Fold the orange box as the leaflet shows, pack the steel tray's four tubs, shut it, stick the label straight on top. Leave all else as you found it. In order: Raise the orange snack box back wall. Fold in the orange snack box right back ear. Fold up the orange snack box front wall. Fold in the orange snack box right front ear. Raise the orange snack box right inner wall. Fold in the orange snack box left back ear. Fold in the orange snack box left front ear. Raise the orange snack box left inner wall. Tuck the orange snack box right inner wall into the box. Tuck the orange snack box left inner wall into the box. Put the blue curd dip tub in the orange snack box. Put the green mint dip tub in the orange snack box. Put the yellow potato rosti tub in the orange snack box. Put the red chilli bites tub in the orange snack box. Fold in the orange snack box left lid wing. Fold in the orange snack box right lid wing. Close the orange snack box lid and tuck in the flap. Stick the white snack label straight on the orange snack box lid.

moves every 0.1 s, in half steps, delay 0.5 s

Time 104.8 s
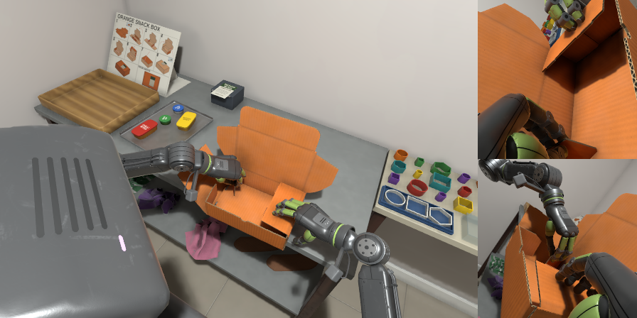C545 R542667347462586533439450561081t515502624i521596625m504598625r487592621l473591608e573662250 L504671386518592534402520498000t515455621i523444625m503444626r490463615l473449609e398648368

R507504514502488505500t500508500i500495501m500497501r500499500l500497500
R507502510501494507500i500494501l500496500
R508502506501500507500t500506500i500494500m500496500
R507502503501502507500r500499500
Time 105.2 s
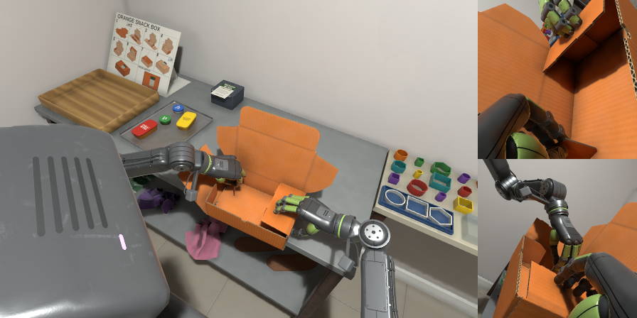C545 R543667351451583528432444547069t515507624i521589625m504592625r488587621l473589609e571662260 L504671386518592534402520498000t515455621i523444625m503444626r490463615l473449609e398648368

R506502501500502509500t500505500i500495500m500497500l500499500
R506500501502502510500t500505500i500495500m500496500r500499500l500498500
R506500501503502508500r500499500l500497500
Rt500505500i500495500m500496500
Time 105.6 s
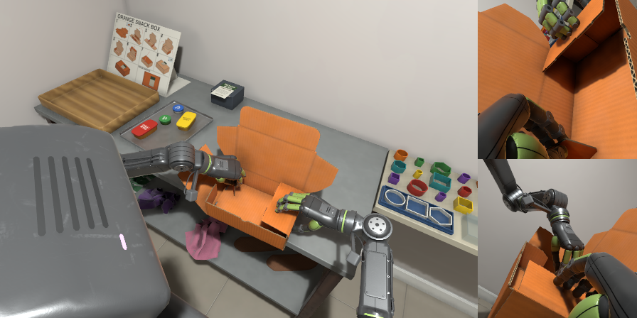C545 R544667353444579525432439540062t515512624i521586626m504591626r488586621l473585610e570661266 L504671386518592534402520498000t515455621i523444625m503444626r490463615l473449609e398648368

R503502504499500502500t500505499i500495500m500497500r500499500l500497500
Rt500505499m500496500
Rt500505499i499495500r500499500l500497500
R500502504m500496499
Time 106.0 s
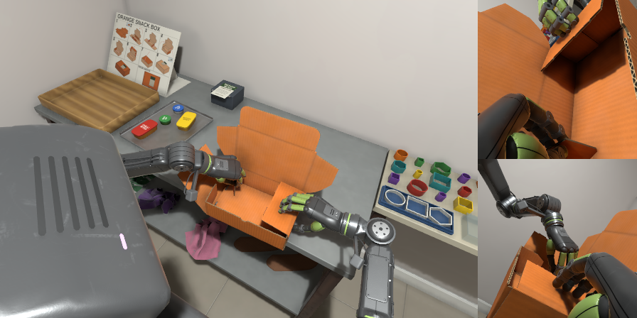C545 R546667353440575527436434540054t515516625i521583625m504587625r488585621l473583609e569662265 L504671386518592534402520498000t515455621i523444625m503444626r490463615l473449609e398648368

Ri500495499r500499500l500498500 L496536505
Rt500505499 L496528505
Rr500499500 L496522505
L497516505r498490506
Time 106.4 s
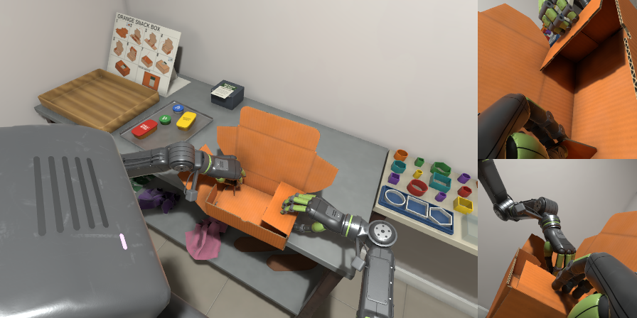C545 R546666352438573528438433540048t515519624i521580626m504585625r488584621l473580609e569663265 L504671386518592534402520498000t515455621i523444625m503444626r490463615l473449609e398648368

Rm500497500r500499500 L497514505
L498512504
hold
L498512504
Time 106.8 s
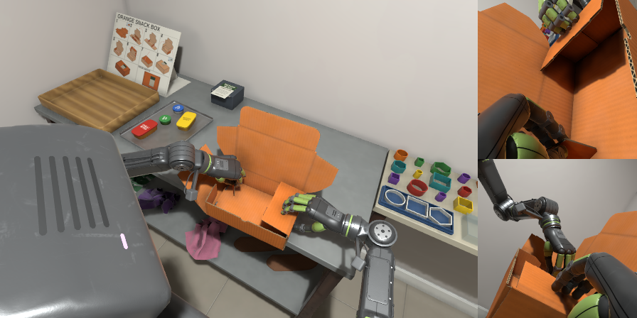C545 R546666352438573528438433540045t515520624i521578625m504583625r488584621l473578609e569663265 L504671386518592534402520498000t515455621i523444625m503444626r490462615l473449609e399648368

hold
hold
L499508506
L499506506
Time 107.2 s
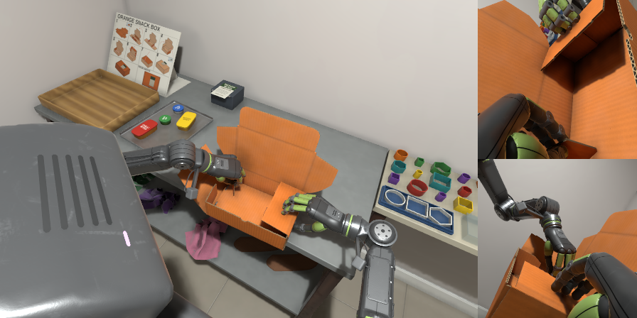C545 R546666353438573528438433540044t515521624i521577625m505582625r488583621l473577609e569663265 L504671387517593532402518497000t515455621i523444625m503444626r490462615l473449609e399647369

L501504507
L501504507
R497508501495502491500r500499500l500499500 L499504506
R496514503490504480500t499504500i499497500 Lr498492504
R493518506487504472500i499496500m499497500
R490516507488502470500t499501500
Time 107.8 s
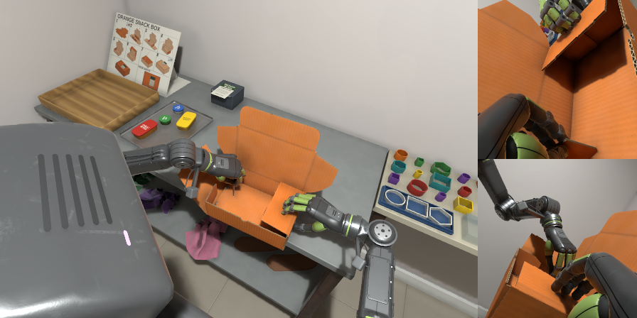C545 R546666353438573528438433540043t516521624i521577625m505582625r488583621l473577609e569663265 L504670387516593532402518497000t515455621i523444625m503443626r490462616l473449609e399647369

R492512503491500481500t500501500r500499500
Ri500497500
Lr499494503
hold
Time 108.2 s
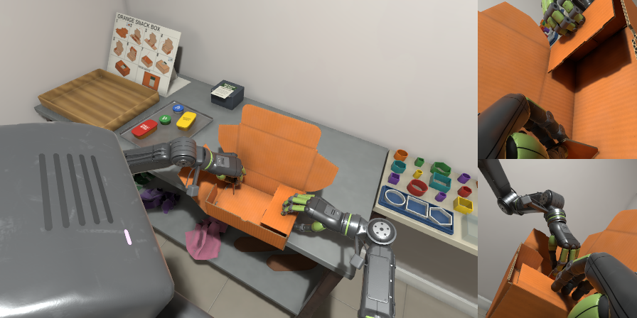C545 R546668353443578526434438543041t515523623i521577625m505581625r488582621l473577609e570662264 L504670388516594532402518497000t515455621i523444625m503443626r489461616l473449609e399646369

R496506500497500496500r500499500
R492512503492500485500
R489516504486500474500 Lt504472484r499495503
R488518503484502468500t500502500
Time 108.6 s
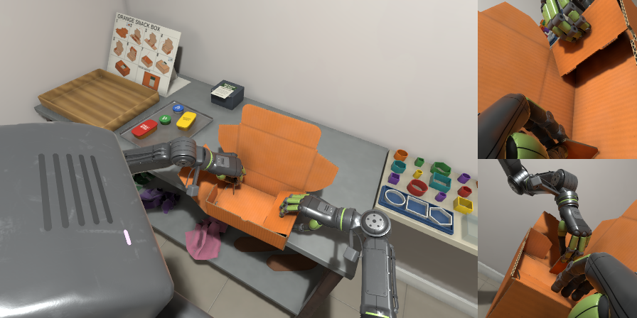C545 R546670353455587522427450546039t515523624i521576625m504579625r488581621l473577609e572659265 L504670388516594531402518497000t515455621i523444625m503443626r489461616l473449609e399646369

R488516503485502466500r500499500
R490514502484502468500m500501500
R496514500485502471500t501505499i500496500m500499500l500498500
R496512500486502474500t501506499
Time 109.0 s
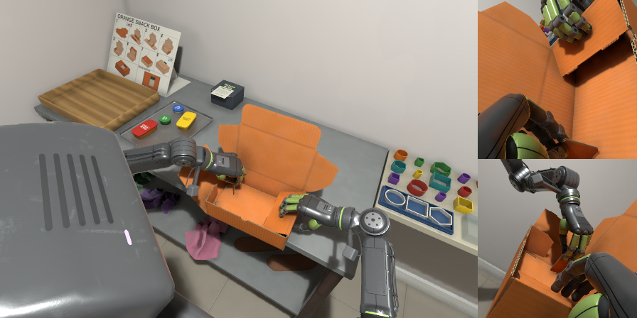C545 R546671354459589520425455548040t515523624i521576625m504579625r488580621l473576609e572658266 L504670388516594531402518497000t515455621i523444625m503443626r490461616l473449609e399646369

R498508499487500476500t501506499i500496500m500498500r500499500
R498506499492492483500t501507499i500496499m500498500l500499500
R499504497498484490500t501507499i500495499m500497500l500498500
R499502497498480495500t501508499i500494499r500499500
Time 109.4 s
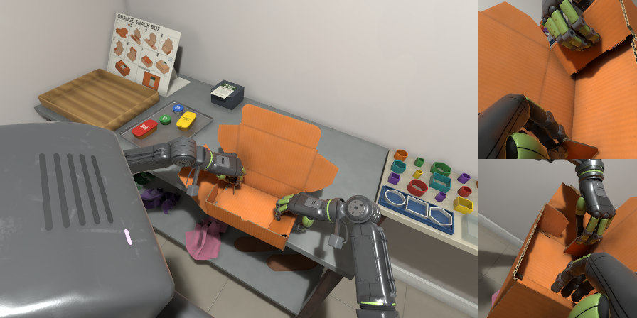C545 R545674354480598509418478553041t514522624i521575625m504579625r488580621l473576609e574654269 L504670388516594531402518497000t515455621i523444625m503443626r490461616l473449609e399646369

R499502497497480496500t500509499m500498500r500498500
R499500497497480496500t500509498i500493499m500498499l500499500
R498500499498480495500t500510498i500493499m500497500r500498500l500498500
R498500499500480496500t500511498i500492499m500497500r500498500
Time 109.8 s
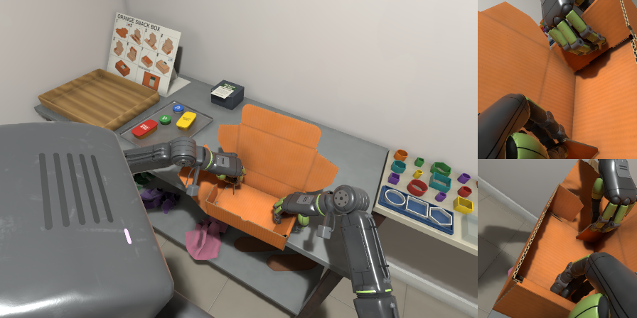C545 R546676354497600501415497553035t515525623i521573625m504577625r488579622l473575609e575651273 L504670388516594531402518497000t515455621i523444625m503443626r490461616l473449609e399646369

R498500499501482498500t499512497i500493499m500497500r500498500l500498500
R501498498503490508500t499513496i500492498m500497499r500498500l500497500
R504496497508496517500t499514496i500491498m500496499r500497500
R504496495511500523500t498514496i500490498 Lr499496502
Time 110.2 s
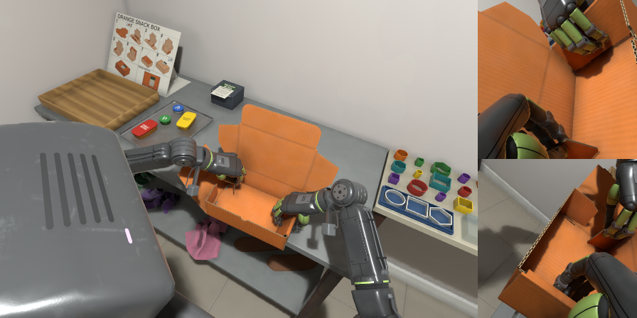C545 R546676353500600499408500540029t516529623i521570625m504575625r488577622l473573609e574649277 L504670388516594531402518497000t515455621i523444625m503443626r490461616l473449609e399646369

R504496497511500523500t498515496i500489498m500497500r500497500l500499500
R503496499507500514500t499515495i499487496m500497500r500497499l500498500
R500496500501500503500t499516495i499485496m500497500r500497499
R496500500497500492500t499517494i499484495m500497499r500497500l500497500
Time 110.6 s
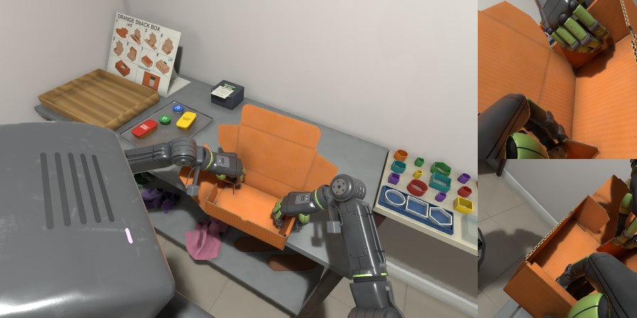C545 R547676353502600499404502529023t517531623i521567625m504571624r488575622l473571609e574648279 L504670388516594531402518497000t515455621i523444625m503443626r490461616l473449609e399646369

R493506501492498483500t499519493i500483495m500497499
R493510501490498480500t500520492m500497499r500498500
R496514500489500477500t500521492i500482495r500497500
R496518500489500477500t500523491i500482494
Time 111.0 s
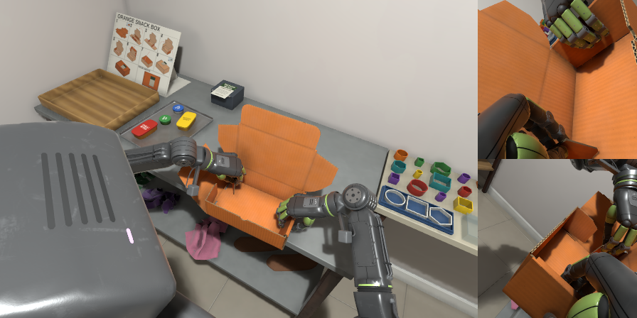C545 R547676353486599506405485528018t516534623i521568625m504567624r488571621l473568609e574651275 L504670388516594532402517497000t515455621i523444625m503444626r490461615l473449609e399646369

R496522498488498479500
R499522497492498485500t500526489i499482494m500497500r500497499
Rt502529487i499483495r500497499
Rt503531486m501497499
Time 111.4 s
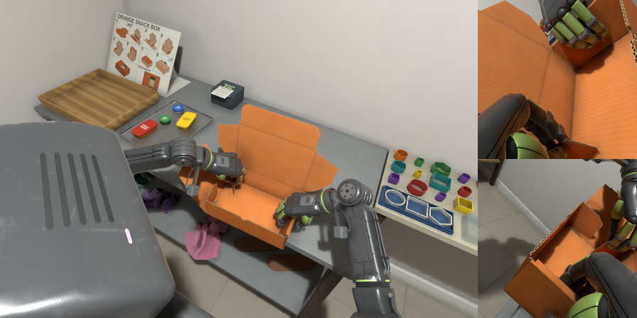C545 R547676353495600502404495529017t516534623i521567625m504565623r488569621l473565609e574649278 L504670388516594532402517497000t515455621i523444625m503444626r489461615l473449609e399646369

hold
Rt503532485i500482495m501496499r500498500
Rt503533484
R502520496498500499500t503534483i499481494
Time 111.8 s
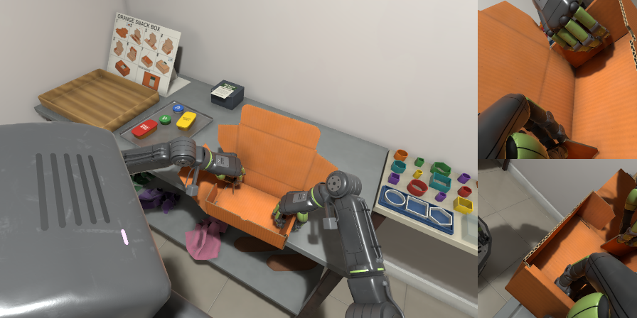C545 R547676353508600496405508528018t516532624i521565624m504564623r488566621l473565609e573647281 L504670388516594532402518497000t515455621i523444625m503443626r489461616l473449609e399646369

R505516494504500511500t503535483i499480494r500498500
R508512493511500525500t503535482m500495498e507516470
R508506493514500531500
R507502494513500528500t503533483i499478492m500494497r500496499
R502500496509500518500t503530485
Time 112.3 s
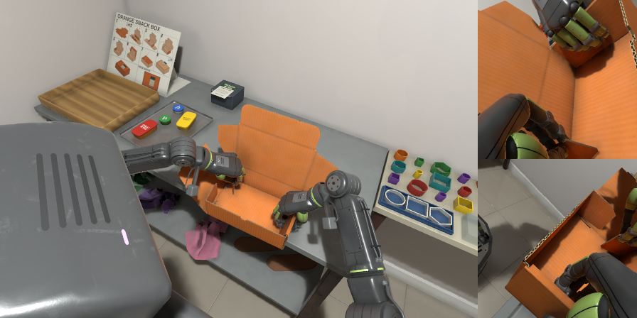C545 R547676353508600497405509528017t517533624i521565624m505565623r488562620l473565609e573647281 L504670388516594532402518497000t515455621i523444625m503443626r489461616l473449609e399646369

hold
Rt504528486i500478492m500493498r500496499l500497500
Ri500480493m500496500r500498500
Ri500479492
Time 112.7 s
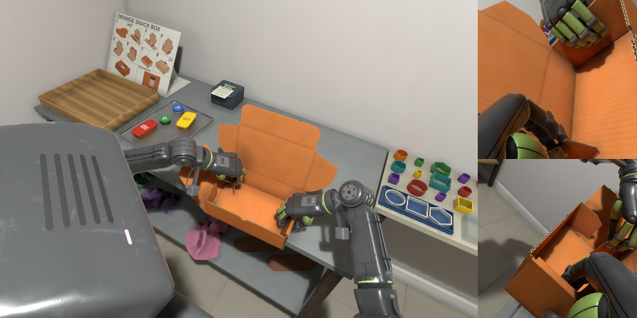C545 R548676353489599505405488529013t517537622i521566625m505565624r488562621l473565609e575649277 L504670388516594532402517497000t515455621i523444625m503444626r490461615l473449609e399646369

Rt503527487m500495499r500498500l500498500
Rt503527486i500478491l500498500
Rm500495498r500497499
R497500501499500497500
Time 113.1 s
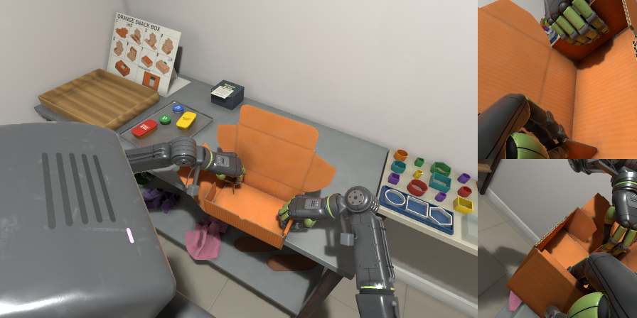C545 R548677353484598507406483528003t517542621i520561624m504560622r488558620l473564609e575651274 L504670388516594532402517497000t515455621i523444625m503444626r490462615l473449609e399646369

R495506502493500486500
R489512504486500474500
R489520504482500467500
R489526504484500468500
R490526502490500478500t503530483i502481492m500496499
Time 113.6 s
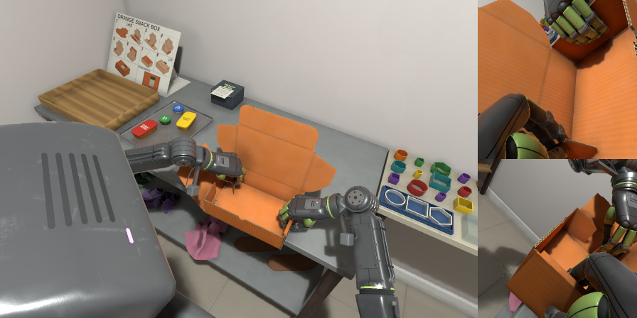C545 R548677353484598507406483528003t517542621i518560625m504560623r488557621l473561609e574651274 L504670388515594532402517497000t515455621i523444625m503444626r490462615l473449609e399646369

hold
R496524500496500498500
hold
R495522497
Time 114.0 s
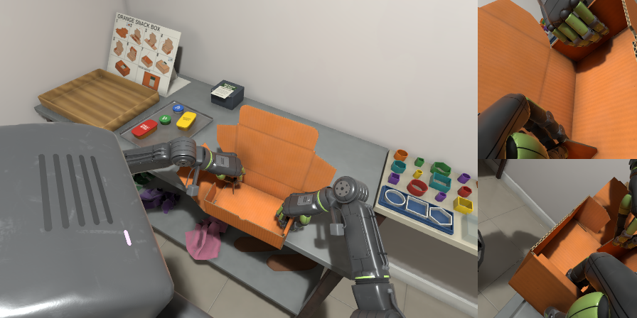C545 R547677353502600499404503528003t517541622i518560624m504559622r488556620l473560609e574648278 L504670388515594532402517497000t515455621i523444625m503444626r490462615l473449609e399646369

hold
R495524497497500496500
R495524497495500491500
R495526497492500485500
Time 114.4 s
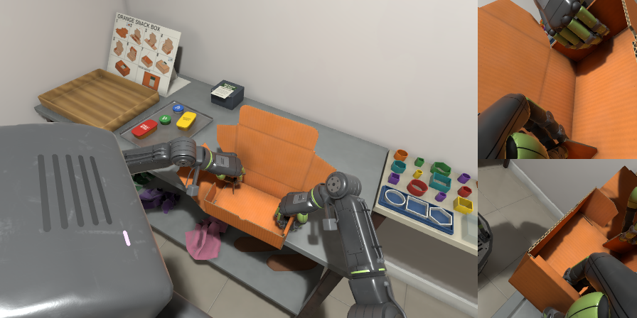C545 R547677353509600496405509529003t519541622i520559624m504558622r488555620l473560609e574646281 L504670388515594532402517497000t515455621i523444625m503444626r490462615l473449609e399646369

R497528496488500483500 Lt505471483i497520491
R498530495488500483500
R500530496493500488500
hold
hold
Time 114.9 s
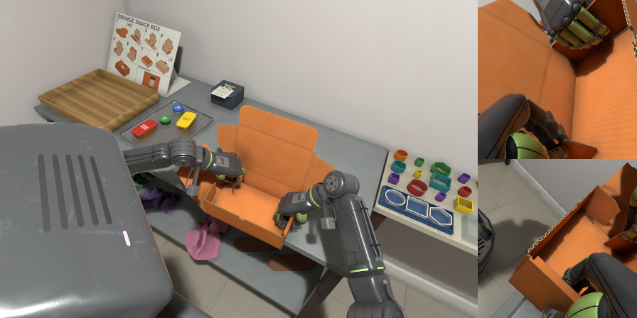C545 R547677353511599496405512529003t519540622i520559624m504558622r488555620l473560609e574646281 L504670388515593532402517497000t515455621i523444625m503444626r490462615l473449609e399646369

hold
R503526495
R503522495
hold
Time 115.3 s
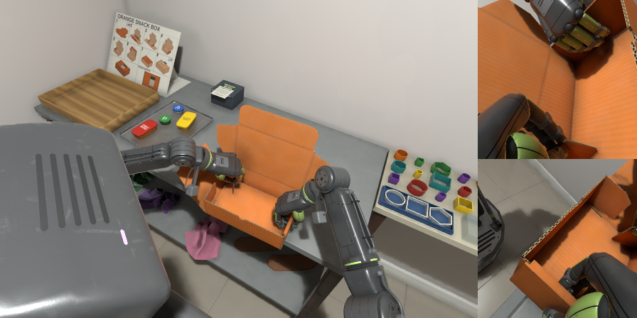C545 R547678353521597491407523528003t519540622i520558623m504557622r488555620l473560609e573644284 L504670388516594532402517497000t515455621i520444626m503444626r490461615l473449609e399646369

R503520495
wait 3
L502504501t503478489i500516494m501511495r499496503
Lt501492497i500505498m501504498r500499501
L504502502t500501500i499499500m500499500r500499500l500499500
Lt500503500i499497500m500497500r499496501l500496500
L502500501t500500499i499500500m500499500r500498500l500499500
Lt500502500i500499500m500498500r499496501l500497500
L501498503t500507500i500494499m500494499r498486503l500492500
Lt500515502i501487499m500489499r497470507l500483500
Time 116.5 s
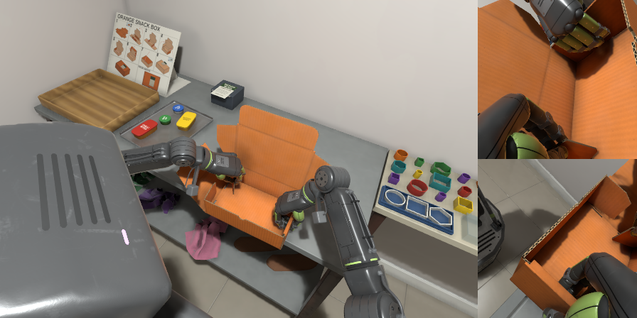C545 R547678353521597491407523528003t519540622i520559624m504557622r488555620l473560609e573644285 L504670388516594532402517497000t515456622i521443626m503444626r490462615l473449609e399646369

L500492500t500510502i501492499m501496499r498475507l500490500
L496472489t500515502i501488498m501490499r499469506l500489500
L495450478t500509501i501495498m501495499r500473504l500492500
L491436472t500513501i500489498m501490498r501467502l500488500
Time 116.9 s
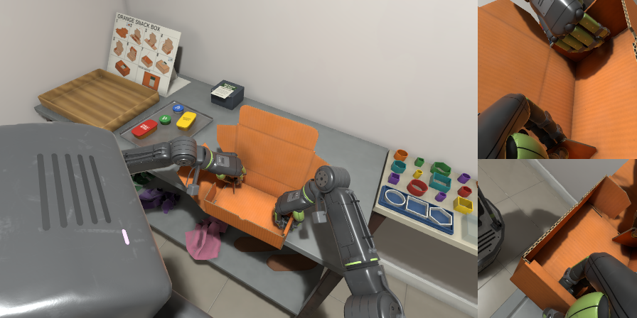C545 R547678353521597490407523528003t519540622i520559624m504557622r488555620l473560609e573644285 L504670388515594531401517497001t515457621i520441626m503441626r490461614l473447609e400646369

R498518495 L481432469t500508500i500496499m501497498r501469502
L458420476t500511500i500495500m500493499r500484500l500490499
L436412481i500500502m500497501r499502501
L423420490497502496500t500508500i500498502m500496501r499506501l500495500
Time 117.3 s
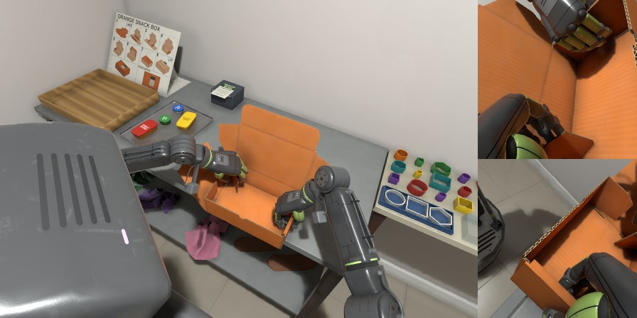C545 R547678353521597490407523528003t519539622i520558623m504557622r488555620l473560609e573644284 L503668388515594531401517496029t515471624i521426625m503428626r488443617l473432610e400645370

L420442500490506493500t501502500i500502501m500501500r499508501
L420470516479514484500m500501500
L420494529468520474500t500496500i500505500m500504500r500505500l500503500
R503520495 L420510540462522467500t500490500m500502500r500504500
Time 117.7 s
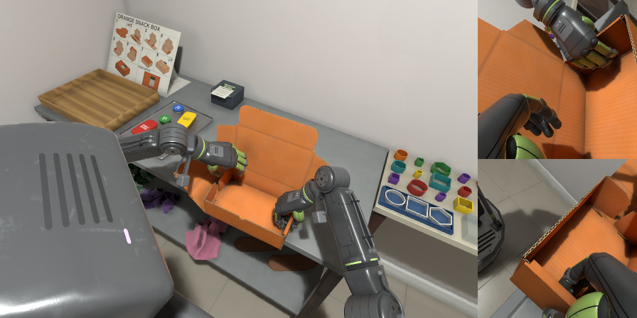C545 R547678353521597490407523528003t519540622i520559624m504557622r488555620l473560609e573644284 L498653383515594531401517497051t515484624i521417624m504419624r489408620l473420610e397639372

L420516544463522465500t500495500i500504500m500504500r500504500l500503500
L419518546463522465500t500492500i500505500r500504500l500503500
L422520545462522467500t501483497i499511499m500506499r500505500l500505500
L422522545462522467500t500498500i500502500m500501500
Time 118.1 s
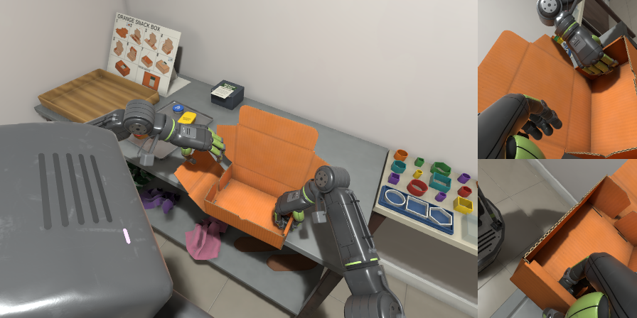C545 R547678353521597490407523528003t519540622i520559624m504557622r488555620l473560609e573644284 L482641383522595523403523501057t515489624i521417625m504417625r487416621l472415609e380632367

L429522540466522469500t501488498i500508499m500505500
L458516524478514481500t499508502i500498501m500502501
L488506507i500498500
Lt499509501
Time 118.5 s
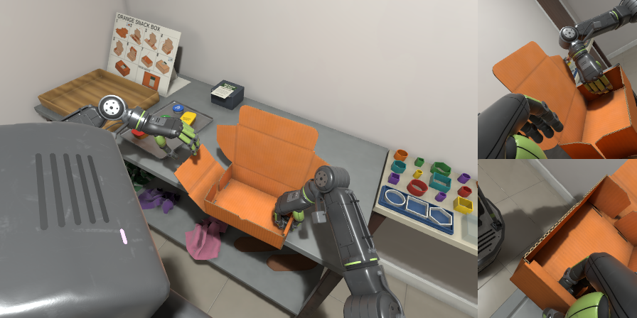C545 R547678353521597490407523528003t519540622i520559624m504557622r488555620l473560609e573644284 L465643390547588492412547507045t515482624i521422625m504421625r487421621l472419609e364633356

Lt500504500
L501500498
hold
L503522499500500500500
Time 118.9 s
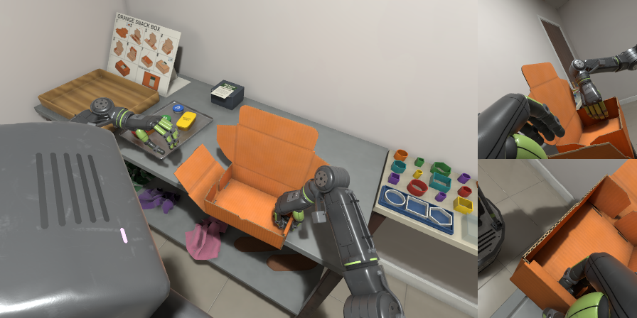C545 R547678353521597490407523528003t519540622i520558623m504557622r488555620l473560609e573644284 L451647398562571466426567504029t516472623i521430625m504426625r487424621l472423609e368641355

L506560501e507520494
L511588501501500498500e514532493
L513592500e519538493
L520572494503502499500t500504500i500496500m500496500r500497500l500497500e521532497
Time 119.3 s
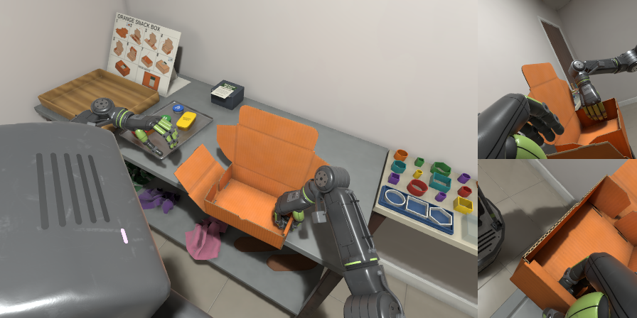C545 R547678353521597490407523528003t519540622i520559624m504557622r488555620l473560609e573644284 L451647398561571465425566504040t515481624i521426625m504426626r487424621l472423609e368641355

L535536486504506500500
L550506479504510500500t500508500i500492500m500491500r500492500l500492500
L559486472506514501500
L562476471508512497500t500507500i500493500m500493500r500493500l500493500
